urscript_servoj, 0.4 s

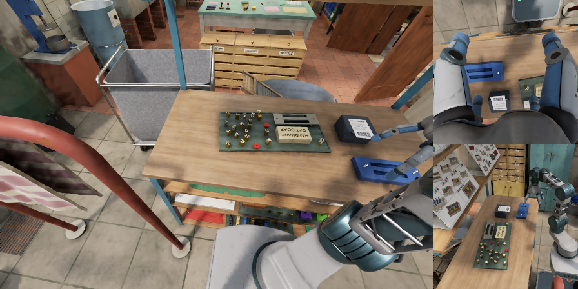R joints 57 -11 -10 100 -17 90 -68, 357 -316 238, 0 0 -100, 76 64 0, 160, tips 0 -93 158, 93 0 158, 0 93 158, -93 0 158. Torso joints 547. Base. Camera 11 175 651, 61 9 -79, 15 -99 0
servoj([0.9885, -0.1982, -0.1763, 1.7480, -0.3029, 1.5707, -1.1881])
rq_move(0)
set_thumb([0.000, -0.093, 0.158])
set_index([0.093, 0.000, 0.158])
set_middle([0.000, 0.093, 0.158])
set_ring([-0.093, 0.000, 0.158])
set_torso([0.547])
set_base([0.000, 0.000, 0.0000])

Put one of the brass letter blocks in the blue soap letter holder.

servoj([0.9904, -0.1981, -0.1756, 1.7475, -0.3040, 1.5709, -1.1886])
set_base([0.025, 0.000, 0.0105])
